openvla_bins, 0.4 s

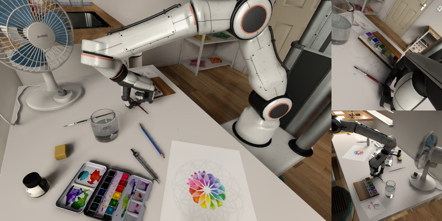R -121 -20 708, -7 77 63, 76 -37 54, 0, tips 24 56 154, 26 78 155, 9 62 97, -14 58 86, -31 58 78. Base. Camera 436, 7 -77 -63

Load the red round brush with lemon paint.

128 122 123 128 128 128 0 129 130 128 129 127 128 128 129 127 127 129 127 128 128 128 128 128 128
